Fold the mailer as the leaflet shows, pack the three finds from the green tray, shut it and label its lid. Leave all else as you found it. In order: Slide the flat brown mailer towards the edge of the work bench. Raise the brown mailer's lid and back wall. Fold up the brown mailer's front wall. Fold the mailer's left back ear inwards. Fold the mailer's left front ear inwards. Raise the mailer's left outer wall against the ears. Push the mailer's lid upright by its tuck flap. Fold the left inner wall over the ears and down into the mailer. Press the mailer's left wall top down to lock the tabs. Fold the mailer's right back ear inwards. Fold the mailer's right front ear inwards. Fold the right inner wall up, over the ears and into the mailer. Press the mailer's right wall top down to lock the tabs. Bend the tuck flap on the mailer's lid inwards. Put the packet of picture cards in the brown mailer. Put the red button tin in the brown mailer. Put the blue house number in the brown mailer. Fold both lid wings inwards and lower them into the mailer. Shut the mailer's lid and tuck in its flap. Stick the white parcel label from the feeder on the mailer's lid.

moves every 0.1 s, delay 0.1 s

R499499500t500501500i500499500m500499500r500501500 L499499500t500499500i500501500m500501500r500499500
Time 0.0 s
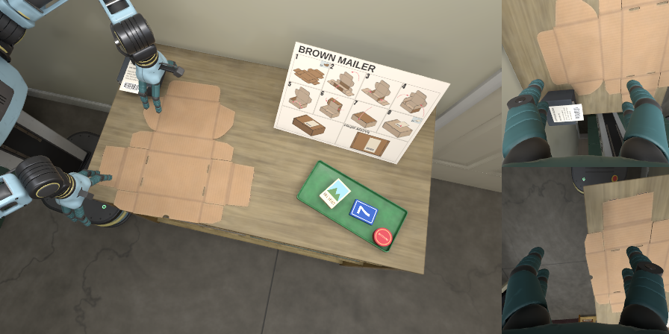C574 R393715291500600500532500595112t519434631i519566631m481566631r481434631e331643249 L438704367500600500468500405112t519566631i519434631m481434631r481566631e393662428

R499495500t500512500i500488500m500488500r500512500 L499495500t500488500i500512500m500512500r500488500
R499488500 L499488500
R499486500t500511500i500489500m500489500r500511500 L498486500t500489500i500511500m500511500r500489500
Rt500511499i500490499m500490499r500510499 L498489500t500489500i500511500m500511500r500489500
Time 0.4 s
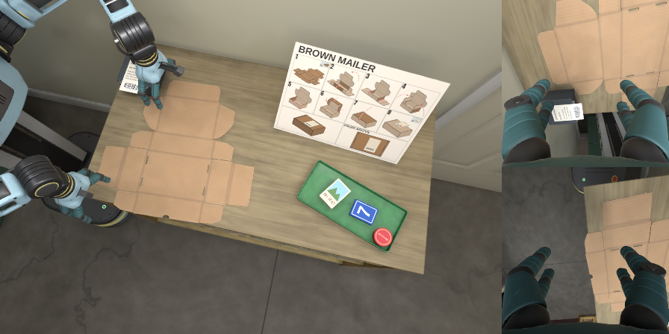C574 R393713291500600500532500595092t519446631i519554632m481554632r481446632e330643249 L438702367500600500468500405093t519554631i519445631m481445631r481555631e393661427

Rt500511500i500490500m500490500r500510500 Lt500489500i500511500m500511500r500489500
R499498500t500511500i500489500m500489500r500511500 Lt500489500i500511500m500511500r500489500
Rt500512500i500489500m500489500r500511500 L499499500t500489500i500511500m500511500r500489500
Rt500511500i500489500m500489500r500511500 L499499500t500489500i500511500m500511500r500489500
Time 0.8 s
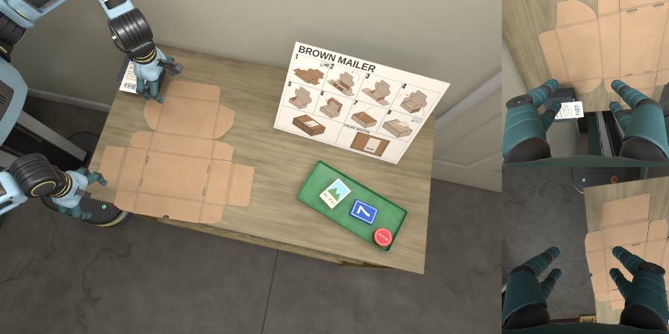C574 R393712291500600500532500595067t519460631i519543631m481543631r481457631e330643250 L438700367500600500468500405067t519541631i519457631m481457631r481543631e393660427

Rt500505500i500489500m500489500r500511500 Lt500490500i500511500m500511500r500489500
Rt500505500i500495500m500495500r500505500 Lt500495500i500504500m500504500r500496500
Ri500495500m500495500r500505500 Lt500497500i500505500m500505500r500495500
R498499500t500504499i500495499m500495499r500505499 L498499500t500497499i500505499m500505499r500495499
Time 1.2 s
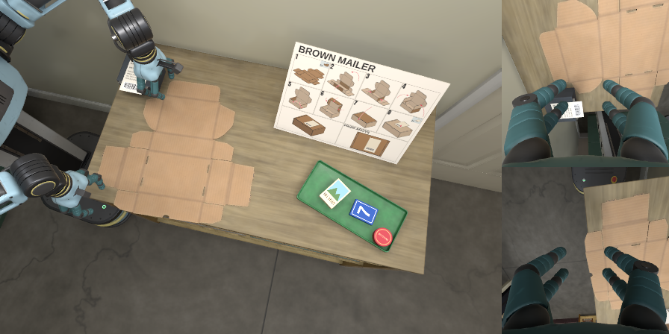C574 R393712291500600500532500595052t519467631i519534631m481534631r481466631e330642250 L438700367500600500468500405051t519532631i519465632m481465632r481535632e393660427

Rt500509498i500486497m500486497r500514497 Lt500493498i500510498m500510498r500490498
Rt500504499i500495499m500495499r500505499 Lt500500499i500501500m500501500r500499500
Rt500498500i500502500m500502500r500498500 L498499500t500502500i500499500m500499500r500501500
Rt500495501i500506501m500506501r500494501 Lt500504501
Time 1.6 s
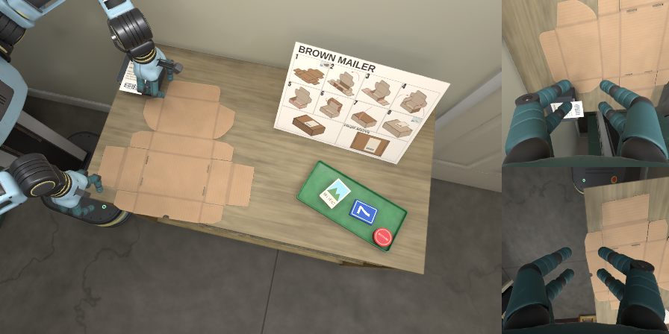C574 R393711291500600500532500595038t519472630i519527630m481527630r481473630e330642250 L438700367500600500468500405043t519530630i519470631m481470631r481530631e393660427

hold
hold
R498499500
R498496500e501497500 L499495500e501496498
R498490500e501491500 L499489500e501490498
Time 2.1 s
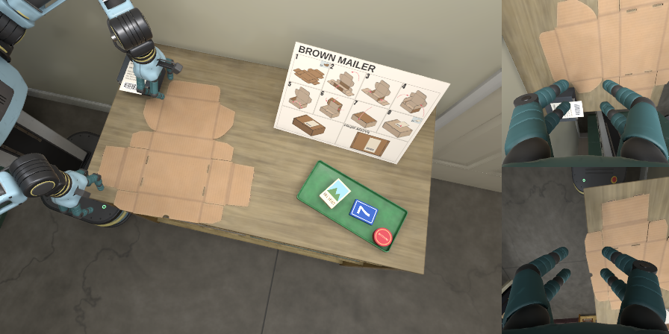C574 R393711291500600500532500595046t519469631i519531631m481531631r481469631e330642249 L438700367500600500468500405046t519532631i519469631m481469631r481531631e393660427

R499482499e501483500 L498481500e501482499
R499474499e501476501 L498474500e500476498
R499467500e500472501 L498468500e500472498
R498466500e500471501 L499466500e500470497
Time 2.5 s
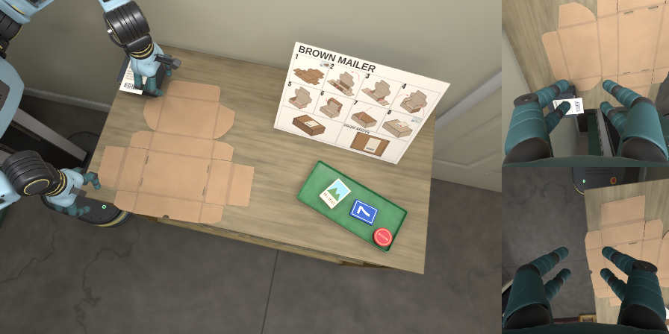C574 R393704291500600500532500595046t519469631i519531631m481531631r481469631e330636250 L438693367500600500468500405046t519532631i519469631m481469631r481531631e392653427

R499468500e501472501 L499468500e501471497
R499470500e501473500 L499470500e501472498
R499471500e501473500 L499471500e501472498
R499473500e501473500 L499472500e501472499
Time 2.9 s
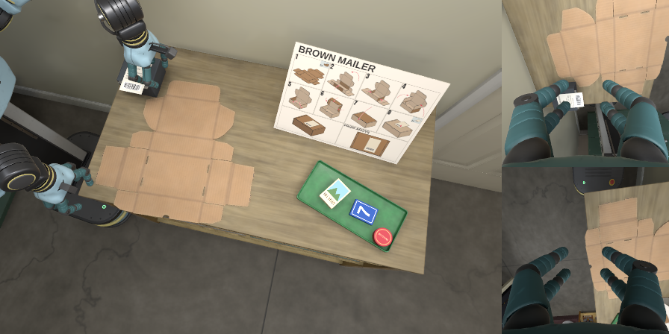C574 R393695291500600500532500595046t519469631i519531631m481531631r481469631e330629250 L438684367500600500468500405046t519532631i519469631m481469631r481531631e392646427

R498473500e501472500 L498472500e501472499
R498471500e501471500 L498470500e501471499
R498469500e501471501 L498469500e501470498
R499470500e501472501 L499470500e501471498
